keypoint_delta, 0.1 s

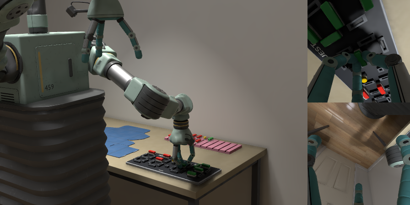R -124 83 1022, 0 100 0, 58 0 81, 142, tips 0 -82 147, 71 41 147, -71 41 147. L 95 556 1442, 1 100 0, -64 1 -77, 5, tips 0 14 144, 5 -7 143, -4 -7 142. Base. Camera 590, -1 21 98, 100 3 0

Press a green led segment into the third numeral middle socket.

R504500501500501501500501501 L501503501473500471522500529t500465473i465524460m533524462 B500500500
